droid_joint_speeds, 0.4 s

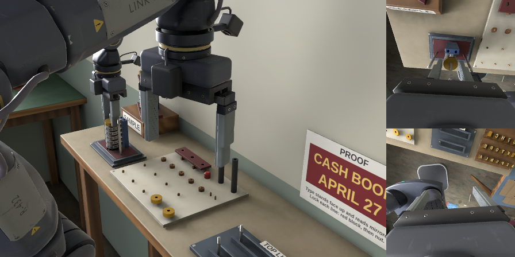R joints -5 -24 1 103 -20 102 3, 232 -306 300, 0 0 -100, 0 -100 0, 110. L joints -4 39 2 75 -23 70 -5, 557 210 94, 0 1 -100, -32 -95 0, 41. Torso joints 489. Camera -198 -657 567, 72 56 -41, 62 -79 0

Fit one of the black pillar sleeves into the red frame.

[0.00, 0.00, 0.00, 0.00, 0.00, 0.00, 0.00, 0.00, -0.02, -0.03, 0.01, -0.03, 0.01, 0.06, -0.01, 0.63, 0.000]
